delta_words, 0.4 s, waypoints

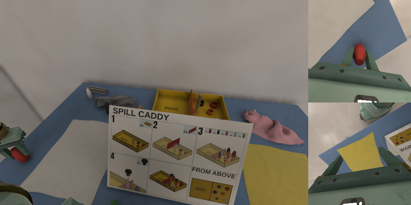R 379 330 10, 0 100 0, -90 0 43, 110. L -529 514 278, -2 100 0, -91 -2 -41, 35. Base. Head 26 41. Camera 561, 0 66 75, 100 0 0

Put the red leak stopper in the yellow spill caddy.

R right 0 L right 2 up 57 away 3 close 7 B500500500 E500500
